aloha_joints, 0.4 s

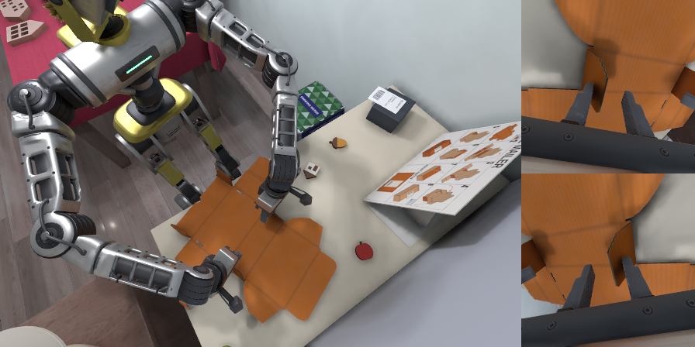R joints 74 32 -85 59 100 -74 16, 554 -182 68, -4 34 -94, 12 -93 -34, 40. L joints 72 14 -84 65 85 -67 55, 533 -8 68, 4 -34 -94, 11 -93 34, 40. Torso joints 415. Base. Camera 680 -145 800, -32 27 -91, 74 68 -5
[1.259, 0.239, -1.472, 1.134, 1.481, -1.170, 0.961, 0.37, 1.287, 0.566, -1.479, 1.036, 1.739, -1.288, 0.272, 0.36, 0.415, 0.000, 0.000, 0.000]

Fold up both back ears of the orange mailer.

[1.216, 0.116, -1.476, 0.976, 1.457, -1.130, 0.927, 0.19, 1.243, 0.498, -1.491, 1.017, 1.696, -1.233, 0.314, 0.18, 0.415, 0.000, 0.000, 0.000]
